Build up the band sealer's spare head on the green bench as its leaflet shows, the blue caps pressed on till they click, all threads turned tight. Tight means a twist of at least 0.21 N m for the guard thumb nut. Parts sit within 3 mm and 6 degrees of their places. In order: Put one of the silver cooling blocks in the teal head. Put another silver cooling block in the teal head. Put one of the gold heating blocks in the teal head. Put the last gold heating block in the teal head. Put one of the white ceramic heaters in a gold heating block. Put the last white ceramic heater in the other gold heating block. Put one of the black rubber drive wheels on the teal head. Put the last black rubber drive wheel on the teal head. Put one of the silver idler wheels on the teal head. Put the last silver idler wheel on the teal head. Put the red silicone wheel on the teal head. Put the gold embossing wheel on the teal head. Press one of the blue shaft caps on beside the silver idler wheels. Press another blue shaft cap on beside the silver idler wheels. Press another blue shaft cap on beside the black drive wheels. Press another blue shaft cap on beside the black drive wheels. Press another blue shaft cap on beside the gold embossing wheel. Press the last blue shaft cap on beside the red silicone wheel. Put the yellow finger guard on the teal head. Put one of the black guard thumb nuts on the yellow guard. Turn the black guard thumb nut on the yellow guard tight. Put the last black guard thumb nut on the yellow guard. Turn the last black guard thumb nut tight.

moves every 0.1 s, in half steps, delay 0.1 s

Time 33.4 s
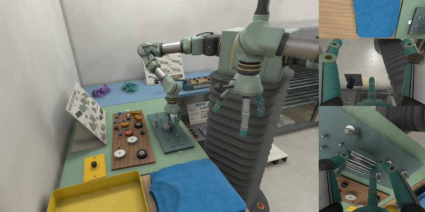C527 R512653483499600500528500404038t500440646i507508649m492508647e479552528 L560579376500600500428500569142t500582647i571459647m429459647e621529343

R498496500502500492500e495480486
R494498500501502490500e493472482
R496500500
R498504500
R502506500500500498500
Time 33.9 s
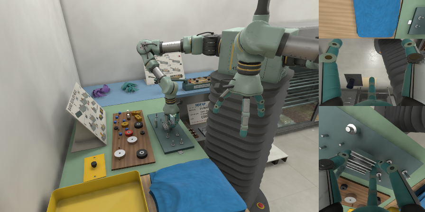C527 R511653483504600500527499404038t500440646i507508649m492508647e478549527 L560579376500600500428500569142t500582647i571459647m429459647e621529343

R504508500
R504510502
R502510502
R502512500
R502512500
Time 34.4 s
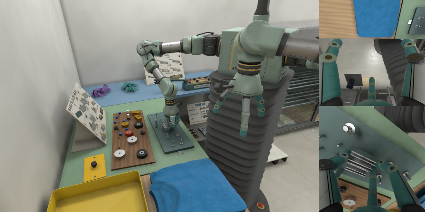C527 R511655483505600500527499404038t500440646i507508649m492508647e478550526 L560579376500600500428500569142t500582647i571459647m429459647e621529344

R504514500
R502512500
R502508500
R502504502
hold
